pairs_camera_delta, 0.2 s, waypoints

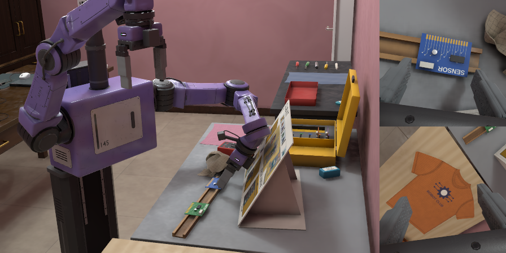R -106 -111 1169, 4 95 32, 69 -26 67, 94. L 121 172 1704, -43 77 46, 37 -32 87, 86. Base. Camera 756, -4 -95 -32

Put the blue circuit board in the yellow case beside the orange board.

R: position x=+1 y=-1 z=+0 | L: position x=-1 y=+17 z=+6 rotation rx=-0.2 ry=+0.1 rz=-0.2 | base forward=+0 left=+0 turn_left=+0.0
